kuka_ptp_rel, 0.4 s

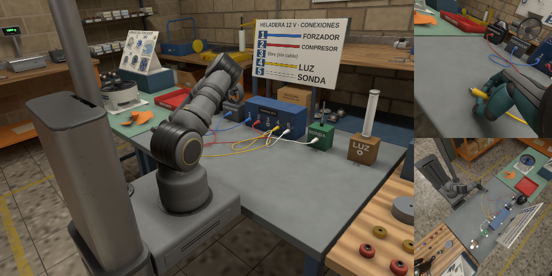R joints -6 58 56 126 44 -51 -28, 293 379 -2, -9 38 -92, 97 24 0, 4, tips 15 26 90, 16 49 92, 5 36 62. Torso joints 554. Base. Camera -261 -505 573, 57 69 -46, 74 -67 -9

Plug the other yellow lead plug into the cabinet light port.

PTP_REL {A1 0.89, A2 -1.53, A3 0.90, A4 0.74, A5 1.23, A6 0.64, A7 -0.48}
GRIP(0.0)
SET_thumb({thumb_x 0.2, thumb_y 4.5, thumb_z -1.7})
SET_index({index_x 0.2, index_y -4.1, index_z -1.7})
SET_middle({middle_x 0.1, middle_y 0.0, middle_z -4.9})
